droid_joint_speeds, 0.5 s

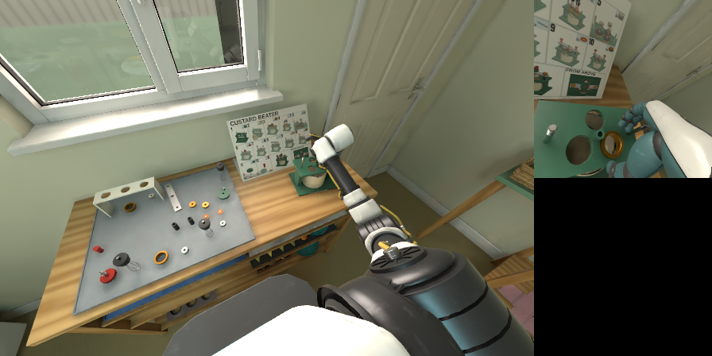R joints 17 39 93 13 -83 43, 484 -523 999, -2 -1 -100, 71 -70 0, 53, tips 15 12 124, 24 80 125, 7 80 125, -10 42 57, -22 41 51. Torso joints 441. Base. Head -25 48. Camera 64 -40 1542, 60 -28 -75, -42 -91 0

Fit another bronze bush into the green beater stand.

[-0.32, 0.11, 0.65, 0.20, -0.16, 0.04, 0.46, 0.000, 0.000, 0.000, 0.000, 0.000, 0.000, 0.000, 0.000, 0.000, 0.000, 0.000, 0.011, 0.002, -0.002, 0.008, 0.000, 0.000, 0.000, 0.000, 0.00, 0.00]
